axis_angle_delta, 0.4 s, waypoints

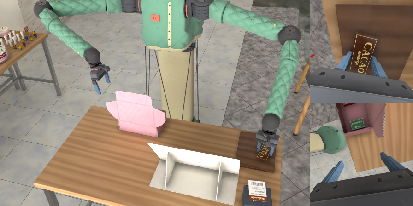R 603 -234 246, 1 17 -99, 100 -3 0, 110. L 676 718 25, 0 0 -100, -21 -98 0, 56. Base. Camera 2028 634 1346, -74 -29 -61, -32 95 -6

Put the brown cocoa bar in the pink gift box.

left position: -0.3 -2.0 5.2; rotation: -0.08 0.15 0.99 0.5; gripper: 5.3
base: 0.0 0.0 0.0
